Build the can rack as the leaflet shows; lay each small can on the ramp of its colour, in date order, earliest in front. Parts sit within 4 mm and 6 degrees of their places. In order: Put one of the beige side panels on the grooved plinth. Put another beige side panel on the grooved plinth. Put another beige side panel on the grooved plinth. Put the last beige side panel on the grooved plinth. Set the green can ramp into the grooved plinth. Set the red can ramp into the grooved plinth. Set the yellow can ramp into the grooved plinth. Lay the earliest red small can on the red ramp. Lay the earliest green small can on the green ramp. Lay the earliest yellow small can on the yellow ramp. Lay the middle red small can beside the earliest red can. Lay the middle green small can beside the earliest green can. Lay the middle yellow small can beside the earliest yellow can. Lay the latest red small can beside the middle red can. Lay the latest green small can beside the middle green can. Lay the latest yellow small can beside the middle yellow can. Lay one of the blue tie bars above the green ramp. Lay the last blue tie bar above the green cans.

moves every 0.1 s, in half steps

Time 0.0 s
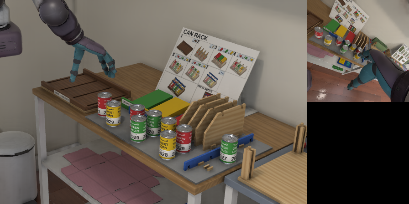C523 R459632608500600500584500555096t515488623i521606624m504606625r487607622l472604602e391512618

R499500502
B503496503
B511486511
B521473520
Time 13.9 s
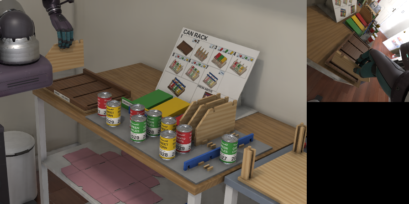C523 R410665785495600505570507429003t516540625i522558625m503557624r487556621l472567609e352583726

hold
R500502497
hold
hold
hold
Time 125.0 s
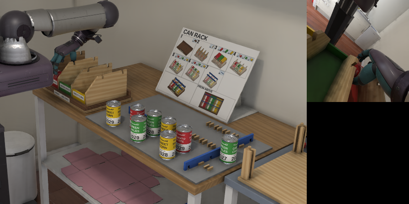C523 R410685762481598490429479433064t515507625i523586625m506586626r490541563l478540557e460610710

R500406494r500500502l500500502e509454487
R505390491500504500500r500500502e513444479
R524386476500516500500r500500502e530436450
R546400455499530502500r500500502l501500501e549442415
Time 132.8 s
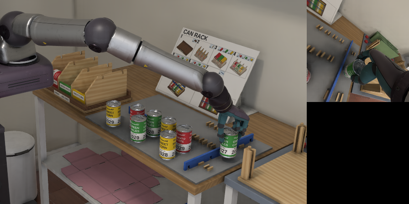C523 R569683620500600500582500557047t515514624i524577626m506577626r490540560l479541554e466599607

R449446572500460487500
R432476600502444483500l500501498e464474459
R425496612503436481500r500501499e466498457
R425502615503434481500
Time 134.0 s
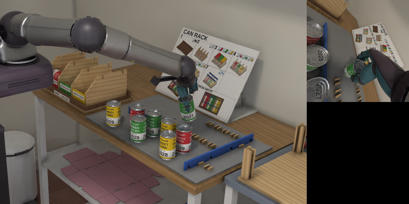C523 R535679675525595518485485598047t515514624i524576625m506576625r490542556l478542551e460598598

R425506615503434481500
R425506615503434481500
R426506613501434480500e536524547
R425506612501434480500
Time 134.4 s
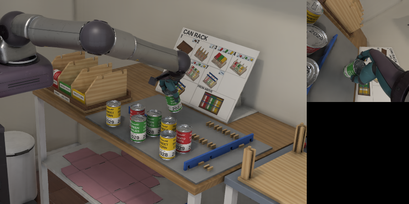C523 R523681695526592530447488584047t515514624i524576625m506576626r490542556l478542551e465602605

R426506613503436481500
R426506613503436481500
R426506613504436480500
R433518590511444478500
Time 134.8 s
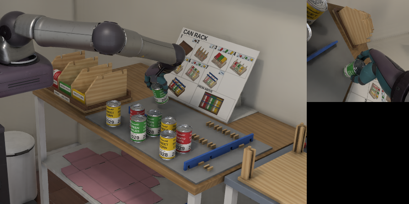C523 R510682715523588541418495557047t515514624i524576625m506576626r490542556l478542551e472605616

R446538554525460474500
R460550510527476481500
R471546478515490489500
R478538465494496500500
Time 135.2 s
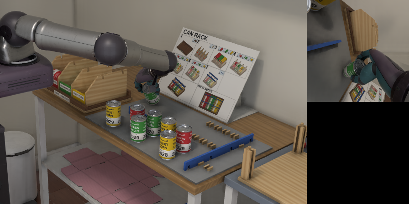C523 R503689721524579556408499540047t516514624i524576625m506576626r490542556l478542551e472614615

R480536462477500509500
R482542466466500515500
R487544475457500519500
R493532486452500522500
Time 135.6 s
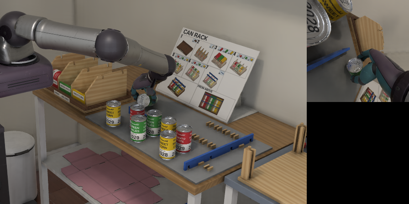C523 R499696715518589542408500540048t515513624i524576625m506576625r490542556l478542551e474611619

R498516496445500524500e535466604
R502504504439500524500e533474621
R502498510435500526500
R502496513441500523500
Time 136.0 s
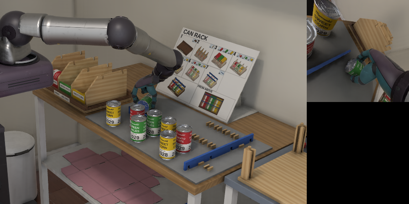C523 R499699714504599510408499540048t515513624i524576625m507576625r490542556l478542551e479606638

R502496510450500521500
R502496507465500513500
R500498503481500507500
hold
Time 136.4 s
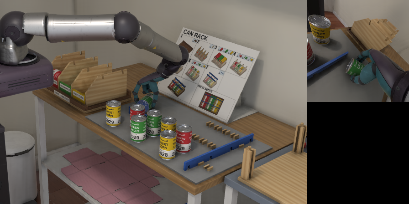C523 R499698714494599487408500540048t515513624i524576625m507576625r490542556l478542551e481606653

hold
hold
R498480499t502524496i499489498m499490498r500501500
R498456499t503531494i499486498m499487497
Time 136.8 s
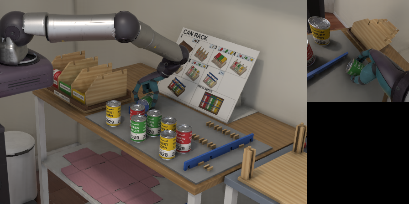C523 R499697714494599486408500540048t515513624i524576625m506576625r490543556l478542551e481606654

R498420499t503532493i499485497m499486497
R497394500
R494376500m500485496
R490368502500498500500
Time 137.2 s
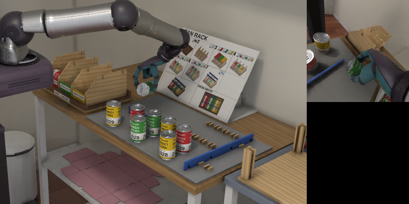C523 R499680714494599486408500540048t515514624i524576625m507577626r490543556l478542551e479596651

R474372509500490503500
R452382519503480505500e486442504
R422410533503466508500e490460515
R398440544505456510500
